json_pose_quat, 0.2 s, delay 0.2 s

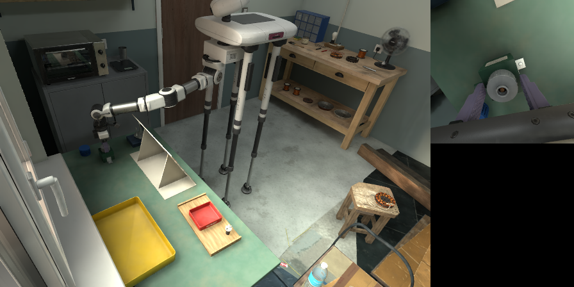R 921 -82 83, -1 0 -100, 19 98 0, 59. Base. Camera 1295 1166 1039, -56 -57 -59, -75 65 9
{"arm": {"position": [0.921, -0.082, 0.083], "rotation": [0.004, -0.094, -0.996, 0.000], "gripper": 0.059}, "base": [0.000, 0.000, 0.000]}

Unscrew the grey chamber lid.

{"arm": {"position": [0.921, -0.082, 0.079], "rotation": [0.003, -0.094, -0.996, -0.001], "gripper": 0.035}}
